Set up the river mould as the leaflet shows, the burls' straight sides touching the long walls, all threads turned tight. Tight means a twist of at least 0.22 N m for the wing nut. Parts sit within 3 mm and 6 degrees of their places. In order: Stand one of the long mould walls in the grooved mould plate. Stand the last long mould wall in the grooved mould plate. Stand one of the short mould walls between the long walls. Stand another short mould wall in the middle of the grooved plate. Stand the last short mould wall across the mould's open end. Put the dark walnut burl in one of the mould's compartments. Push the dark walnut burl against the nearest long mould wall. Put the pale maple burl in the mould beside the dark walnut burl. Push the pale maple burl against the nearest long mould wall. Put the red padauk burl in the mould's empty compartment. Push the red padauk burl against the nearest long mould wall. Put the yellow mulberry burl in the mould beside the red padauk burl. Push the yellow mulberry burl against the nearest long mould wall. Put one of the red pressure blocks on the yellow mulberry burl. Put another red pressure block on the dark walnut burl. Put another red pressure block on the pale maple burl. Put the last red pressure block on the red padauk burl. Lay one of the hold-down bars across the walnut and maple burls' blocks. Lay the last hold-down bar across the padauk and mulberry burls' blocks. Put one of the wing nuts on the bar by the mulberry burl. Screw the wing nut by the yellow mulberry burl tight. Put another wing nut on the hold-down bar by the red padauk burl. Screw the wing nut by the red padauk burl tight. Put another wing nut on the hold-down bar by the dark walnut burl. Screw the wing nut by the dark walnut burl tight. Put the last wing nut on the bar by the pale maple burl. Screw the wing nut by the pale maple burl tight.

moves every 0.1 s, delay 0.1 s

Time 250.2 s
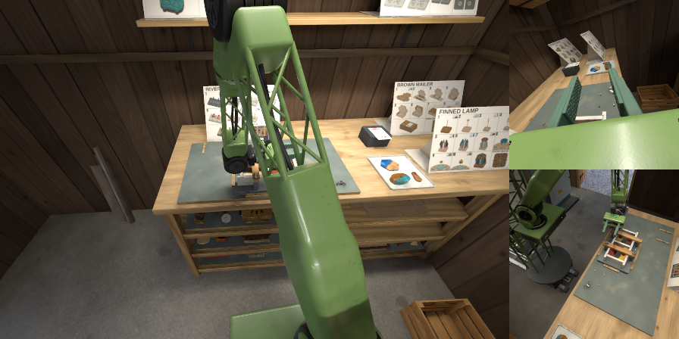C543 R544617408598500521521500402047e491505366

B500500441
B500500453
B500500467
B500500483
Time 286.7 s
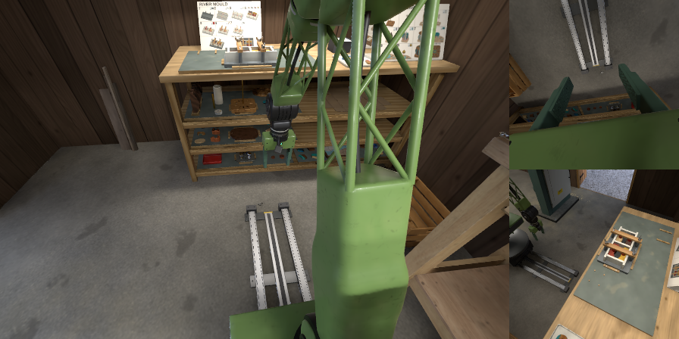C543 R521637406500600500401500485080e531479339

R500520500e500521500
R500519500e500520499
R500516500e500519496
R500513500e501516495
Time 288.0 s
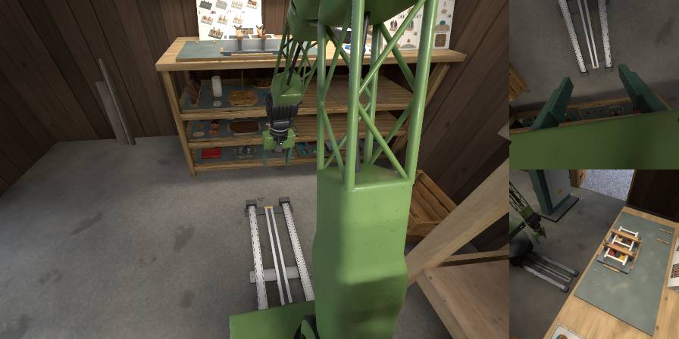C543 R521638408500600500401500485080e531481340

R496551529
R496552530
R496554530
R496554530
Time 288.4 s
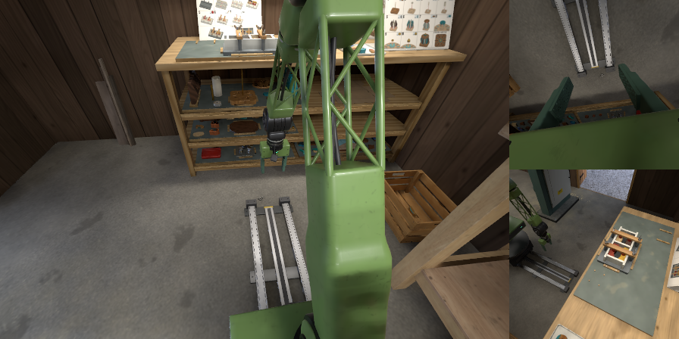C543 R519657419500600500401500485080e528494362

R495554530
R495553531
R495553530
R496554530
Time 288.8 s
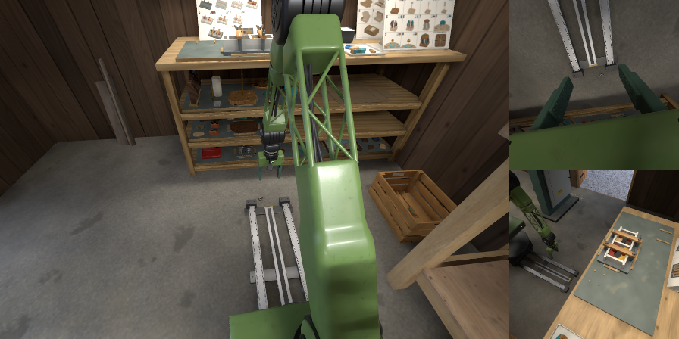C543 R517680432500600499401500485080e524512384

R496554531
R496554531
R495553530
R495553530
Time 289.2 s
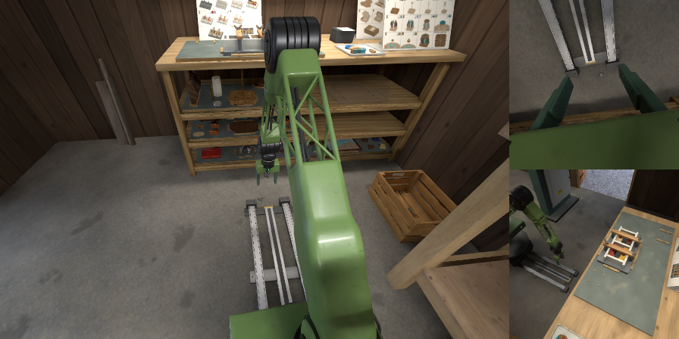C543 R515704445500600499401500485080e522533402

R495553531
R496554531
R496554531
R496553530
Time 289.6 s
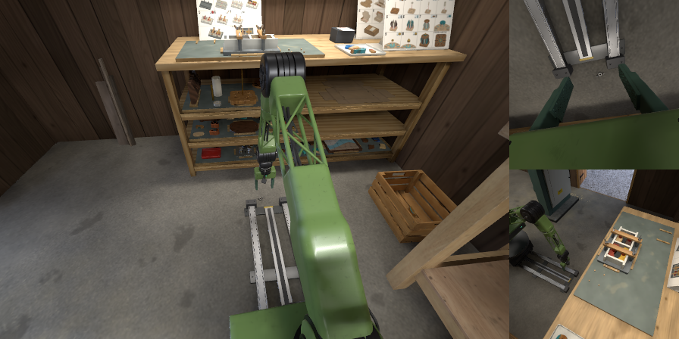C543 R513727458500600499401500485080e519556417

R495552530
R495550529
R496543522
R498535515
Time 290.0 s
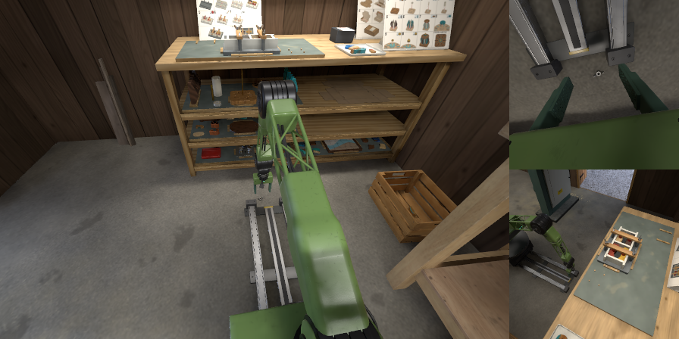C543 R511749470500600499401500485080e518579427

R499528508
R500524503
R500513500
hold
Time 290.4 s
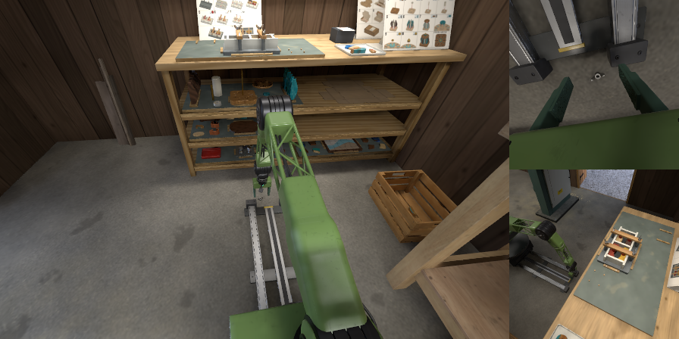C543 R511762475500600500401500485080e517592431

hold
hold
R500501502500503500460
R500501504500509500460
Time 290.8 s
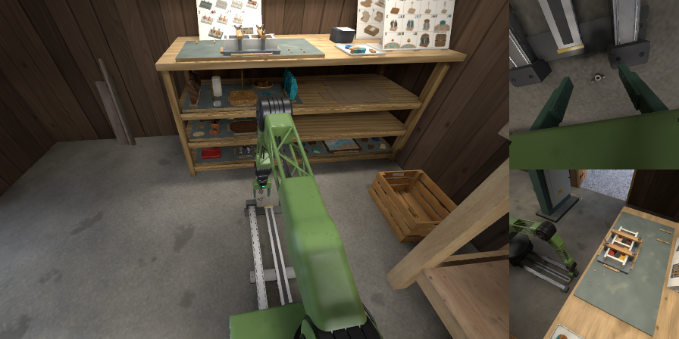C543 R511763474500600500401500485080e517593431

R499504507500520500460
R498505510500531500470
R498508511500538500500
R499508513500540500500
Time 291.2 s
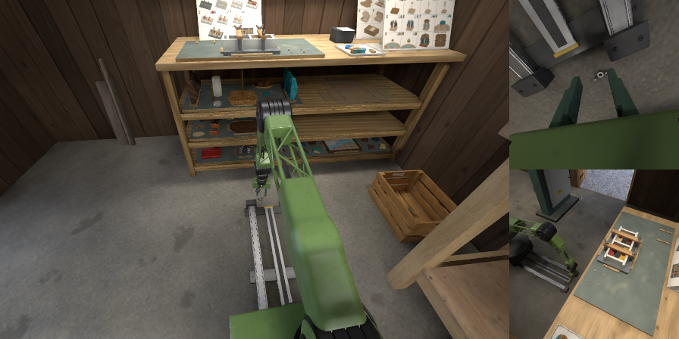C543 R510765477500600500401500513035e517596431

R499509513500541500500
R499507514500542500500
R498507514501541500500
R498508513501538500500
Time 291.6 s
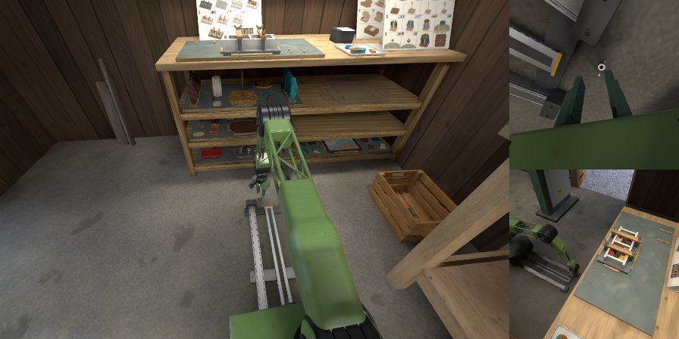C543 R510768483500600499426500568034e517601433

R499511509500528500500
R500514505500518500500
R500518503500509500500
R499519501
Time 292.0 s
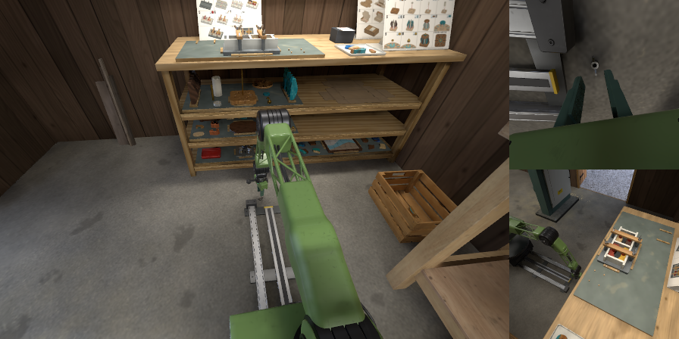C543 R509773487500600500462500592034e517607434

R500513500
R500504500
hold
hold
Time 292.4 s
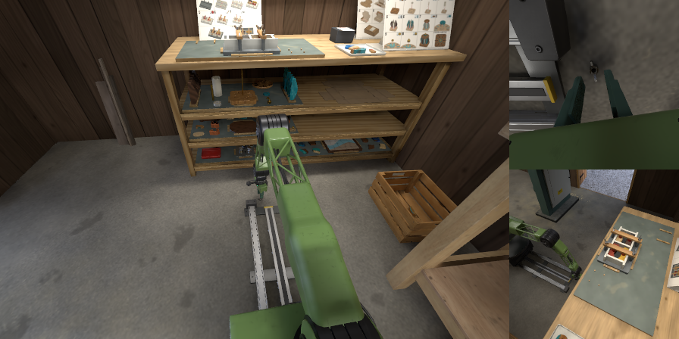C543 R509778487500600500464500593034e517612435

R500505500501502500500
R500511500501505500500
R500519499500506500500
R500522500500505500500
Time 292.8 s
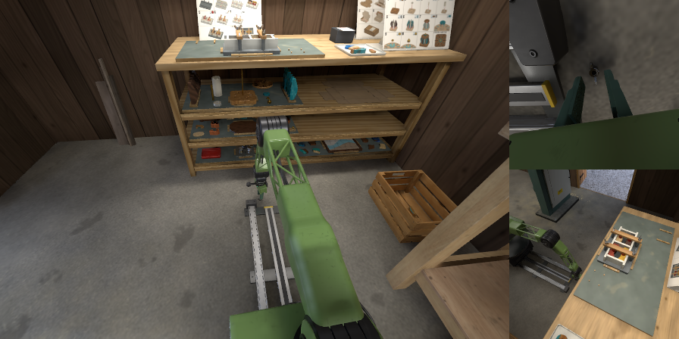C543 R509781487500600500468500595034e517614435

R500520500500503500500
R500513500
R500506500
R500502500500500500466
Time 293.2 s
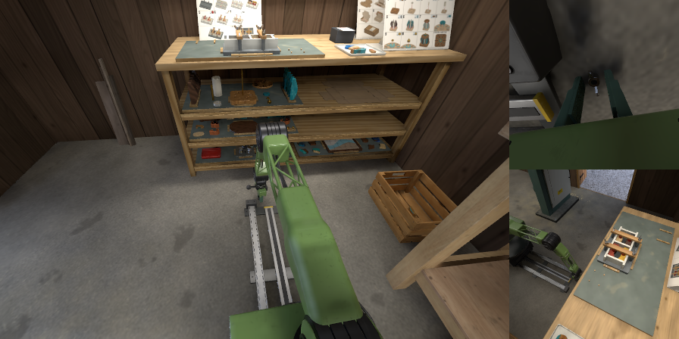C543 R509789487500600500472500596034e517622436

hold
hold
hold
hold
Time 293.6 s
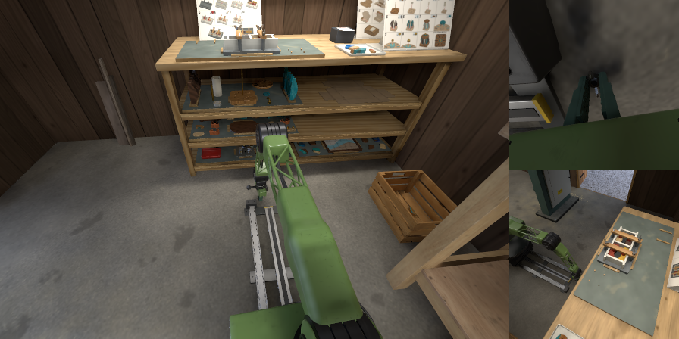C543 R509789487500600500472500596017e517622436

hold
R500499500
R500496500
R500490500
R500478500
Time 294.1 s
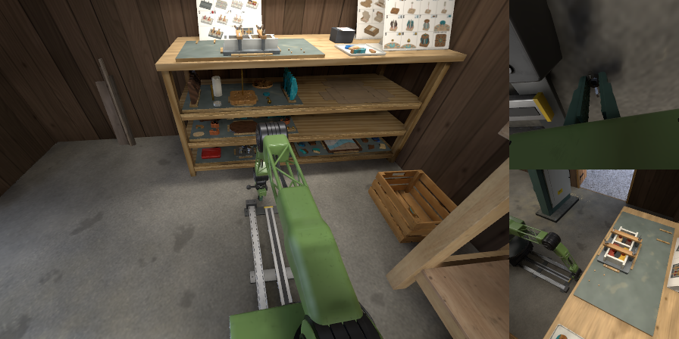C543 R509788487500600500472500596016e517622436

R500466500
R500457500
R500454497
R501449490
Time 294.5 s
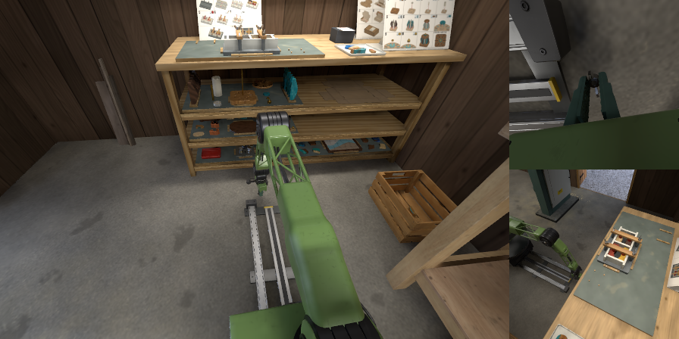C543 R509773487500600501472499596016e517609434

R503446482
R504445475
R504447470
R504449468
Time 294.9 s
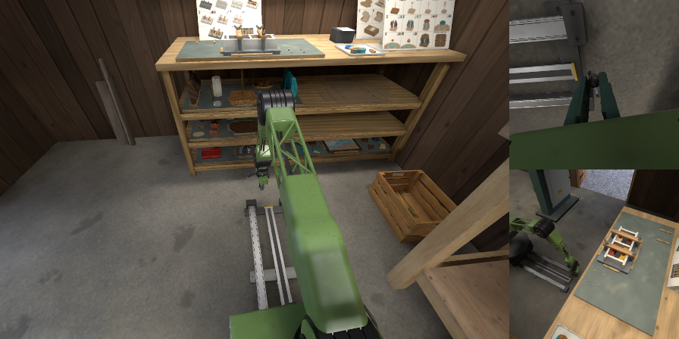C543 R511750478500600501472499596016e518586429

R505450467
R505450468
R505449468
R504449468
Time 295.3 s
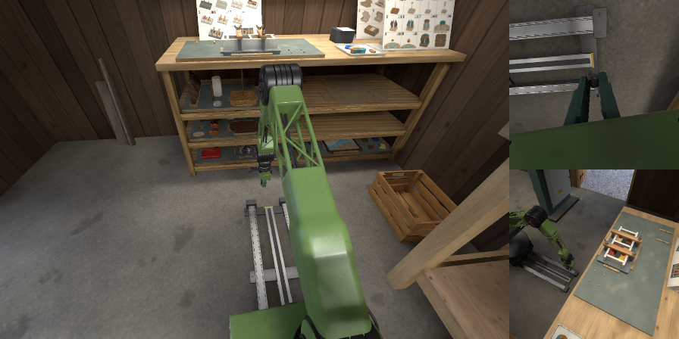C543 R513728465500600501472499596016e519562420

R504449467
R505450468
R505450468
R505450468
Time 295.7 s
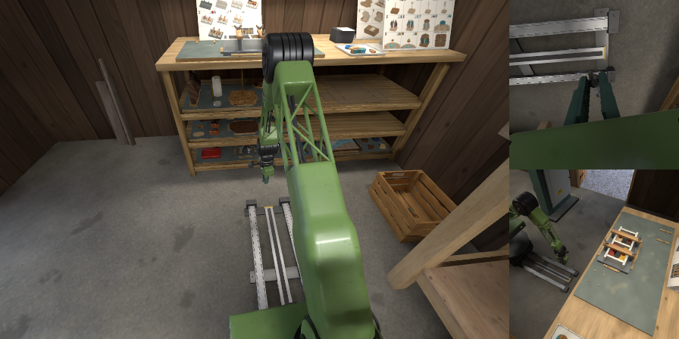C543 R515706451500600501472499596016e521539407

R504449468
R504449468
R505449468
R505450468
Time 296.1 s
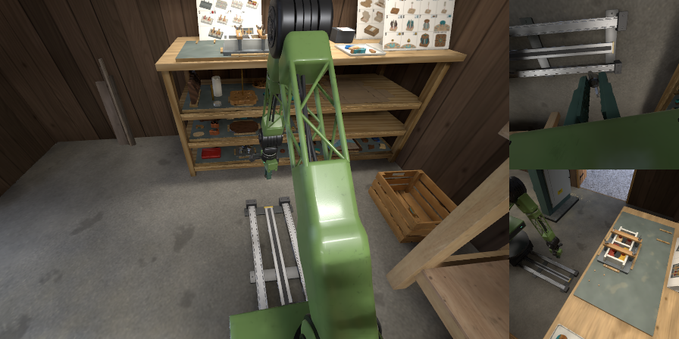C543 R516684437500600501472499596016e523519391

R505450468
R504450468
R504449468
R504449468
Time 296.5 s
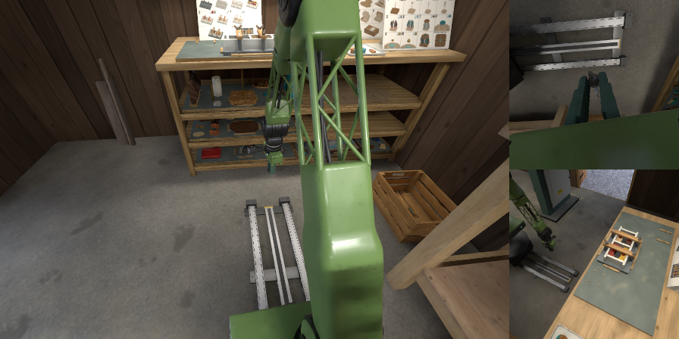C543 R518663423500600501472499596016e526500371

R505450469
R504452471
R504457473
R503470481
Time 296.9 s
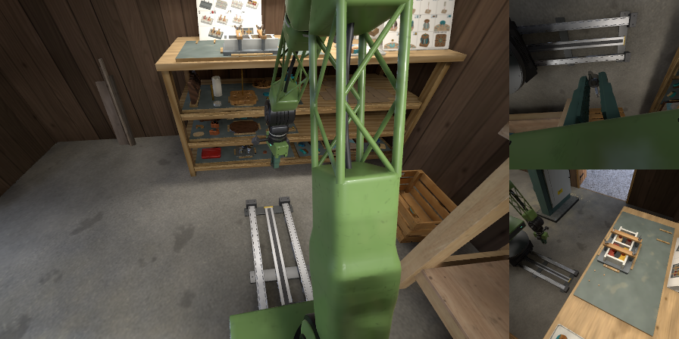C543 R520642410500600501472499596016e530485348

R502484490
R500494496
hold
hold
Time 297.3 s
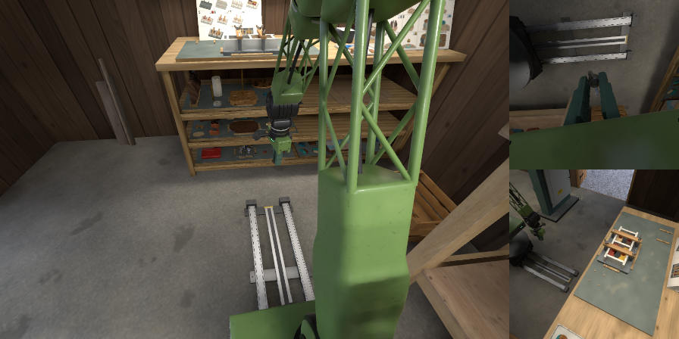C543 R521635406500600500472500596016e532479337

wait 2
R500498500
R500495500e501495500
R500491500e500491501
R500489500e500488501
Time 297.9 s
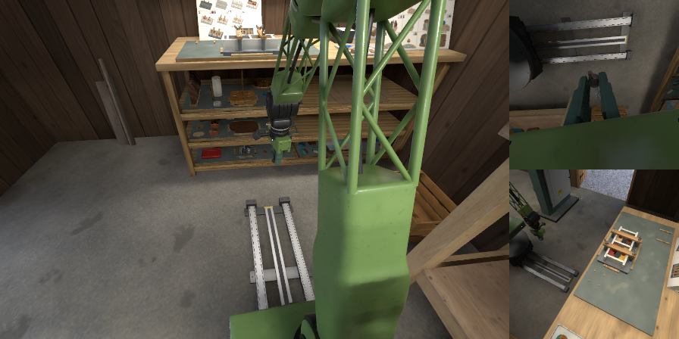C542 R521635406500600500472500596016e532479337

R500486500e500485501
R500482500e500482500
R500479500e501479499
R500476500e501478497
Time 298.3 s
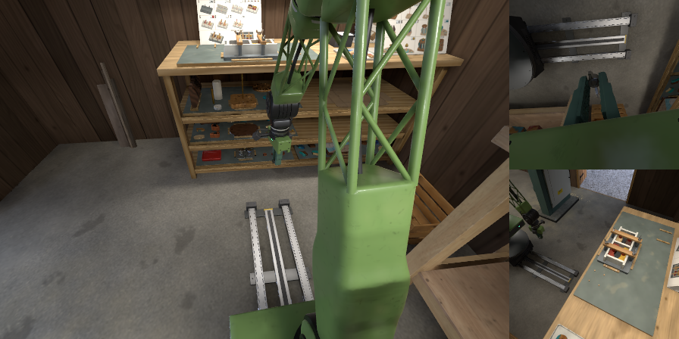C543 R521635406500600500472500596016e532479337

R500474500e501477496
R500476500e501478498
R500478500e501479500
R500480500e500479501
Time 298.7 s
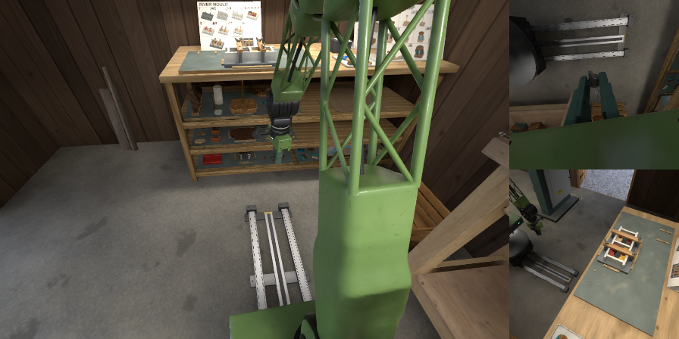C543 R521633406500600500472500596016e532479336

R500480500e500479501
R500480500e500479500
R500478500e501479499
R500479500e500479500
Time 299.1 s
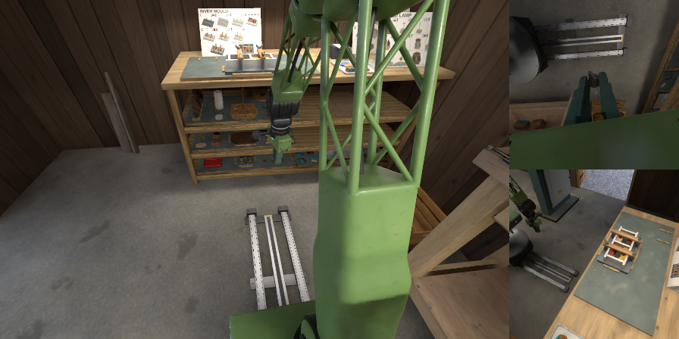C543 R521634406500600500472500596016e532479336

R500479500e500479500
R500480500e500480501
R500480500e500480501
R500479500e500479500
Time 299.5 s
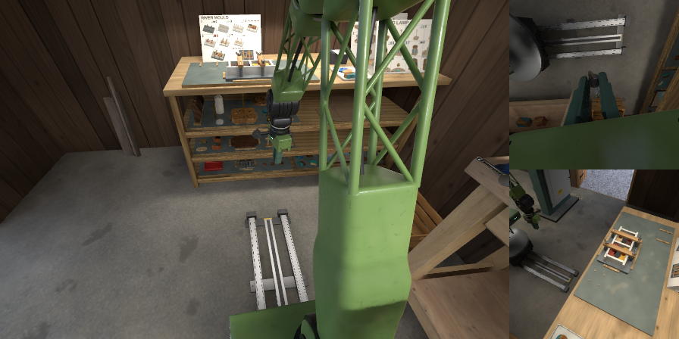C543 R521633406500600500472500596016e532479336

R500479500e500479500
R500480500e500479500
R500481500e500480501
R500478500e501479499
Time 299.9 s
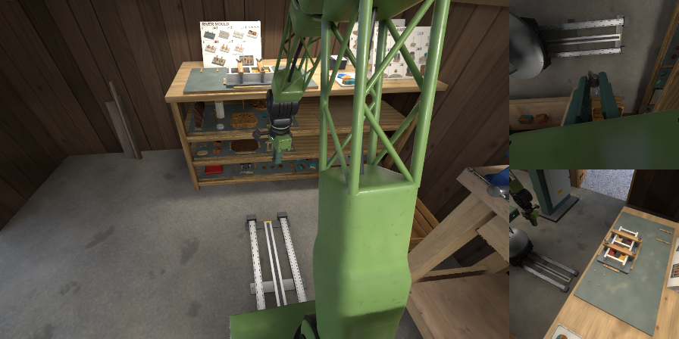C543 R521634406500600500472500596016e532479336

R500478500e501479499
R500479500e500479500
R500481500e500479501
R500479500e500479500
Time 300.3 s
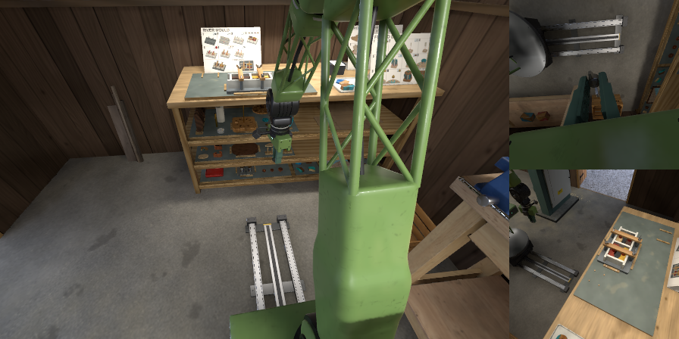C543 R521633406500600500472500596016e532479336

R500479500e500479500
R500478500e500479499
R500480500e500480500
R500481500e500480501
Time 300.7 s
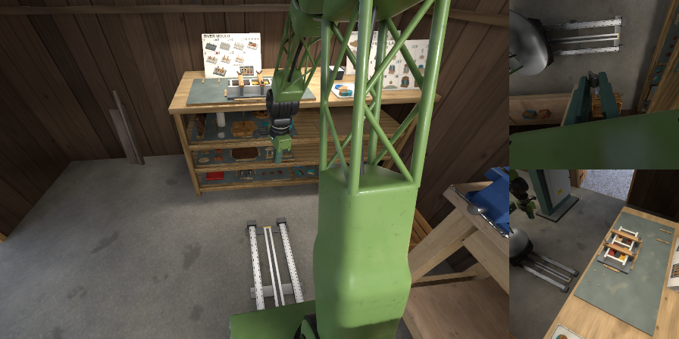C543 R521633406500600500472500596016e532479336

R500480500e500479501
R500479500e500479500
R500479500e500479500
R500479500e500479500
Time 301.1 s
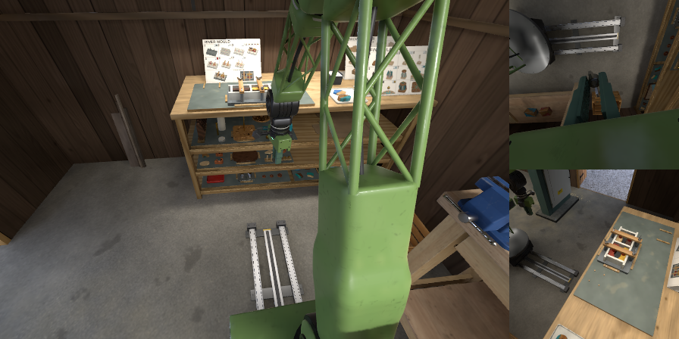C543 R521633406500600500472500596016e532479336

R500479500e500479500
R500480500e500479500
R500479500e500479500
R500478500e500479500
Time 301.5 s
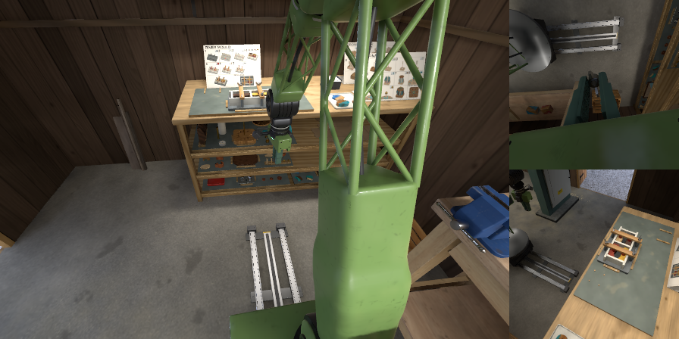C543 R521634406500600500472500596016e532479336

R500479500e500479500
R500480500e500479500
R500481500e500480501
R500483500e500481503
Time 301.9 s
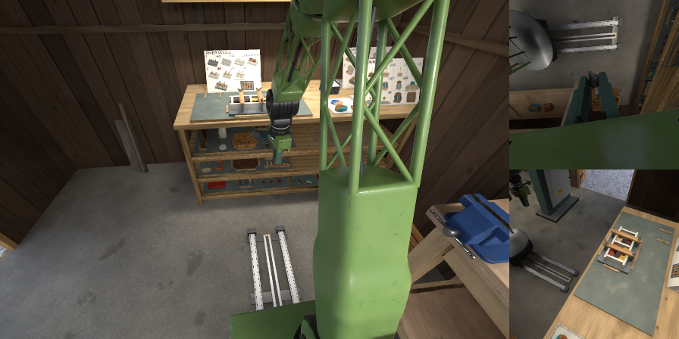C543 R521634406500600500472500596016e532479336

R500487500e500483505
R500491500e500488503
R500494500e500494500
hold
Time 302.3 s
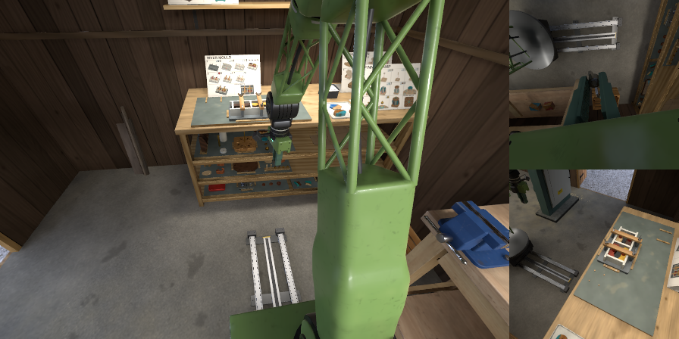C543 R521636406500600500472500596016e531479338

hold
hold
hold
B501500500
B506500500
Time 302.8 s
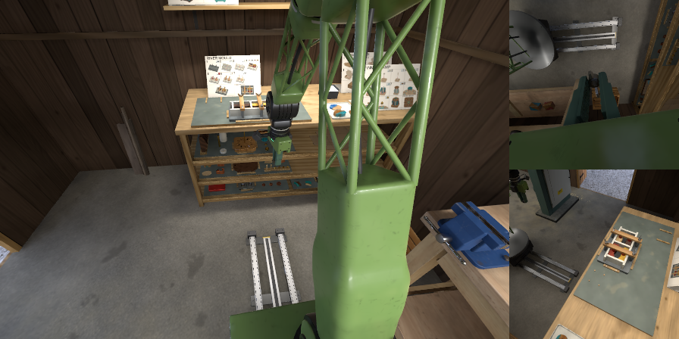C543 R521635406500600500472500596016e532479337

B512499500
B519499500
B526499500
B532498500
